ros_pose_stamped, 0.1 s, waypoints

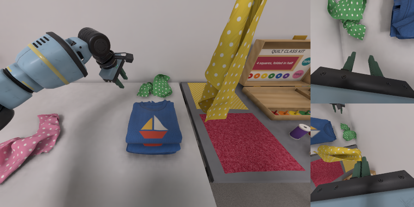R 541 -203 1269, 73 17 -66, 67 1 74, 2. L 729 150 900, 42 -18 -89, -86 25 -45, 39. Base. Head 0 40. Camera 241 0 1176, 77 0 -64, 0 -100 0
right_pose: {position: {x: 0.5412, y: -0.2032, z: 1.2694}, orientation: {x: 0.616, y: 0.671, z: 0.341, w: 0.232}}
right_gripper: {position: 0.0019}
left_pose: {position: {x: 0.7290, y: 0.1497, z: 0.9004}, orientation: {x: -0.580, y: 0.780, z: -0.203, w: 0.118}}
left_gripper: {position: 0.0387}
base: {forward: 0.0000, left: 0.0000, turn_left: 0.000}
head: {pan: 0.000, tilt: 0.697}

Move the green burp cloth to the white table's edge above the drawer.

right_pose: {position: {x: 0.5412, y: -0.2027, z: 1.2692}, orientation: {x: 0.616, y: 0.671, z: 0.342, w: 0.232}}
right_gripper: {position: 0.0000}
left_pose: {position: {x: 0.7349, y: 0.1446, z: 0.8984}, orientation: {x: -0.535, y: 0.811, z: -0.195, w: 0.134}}
base: {forward: 0.0003, left: 0.0000, turn_left: 0.000}
head: {pan: 0.000, tilt: 0.694}
